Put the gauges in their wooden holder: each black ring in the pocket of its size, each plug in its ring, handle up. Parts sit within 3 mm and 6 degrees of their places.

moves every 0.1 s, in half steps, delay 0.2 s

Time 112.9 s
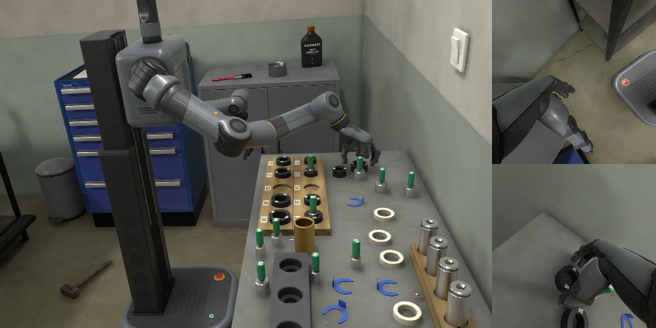C525 R581661597500600499597499477070t517503624i527590625m506589624r487540567e481615551 L472689705439578513421438500096t517513622i529394623m506393625r482393621e394640707

Rt500503500i500496500m500495500
R498502500t500503500i500496500m500495500
Rt500503500i500496500m500495500
Rt500503500i500495500m500500501
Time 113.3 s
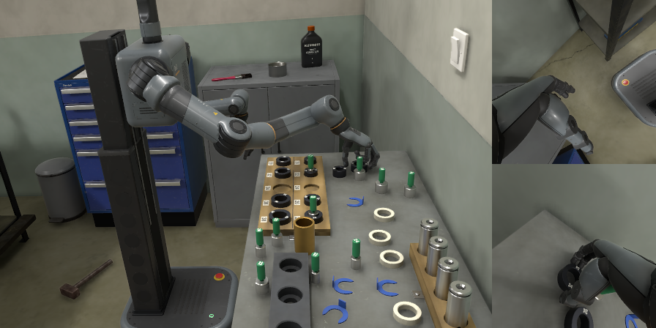C525 R581663598500600499597499478062t517506624i527585625m506583624r487540567e481616552 L472689705439578513421438500096t517513622i529394623m506393625r482393621e394640707

Rt500503500i500495500m500501500
Rt500504500i500495500m500502500
Rt500504500i500495500
Rt500504500i500499500
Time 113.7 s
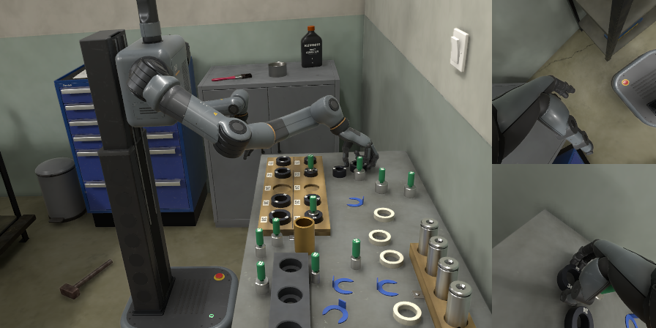C525 R581664597500600499597499477054t517509624i527580625m506581625r487540567e481616552 L472689705439578513421438500096t517513622i529394623m506393625r482393621e394640707

Ri500498500m500497500
R500496500t501512499i500494499m500493499r500500498
R500484500t501519497i499489498m500490498r500500497
R500464500t501520497i499488498m500491498
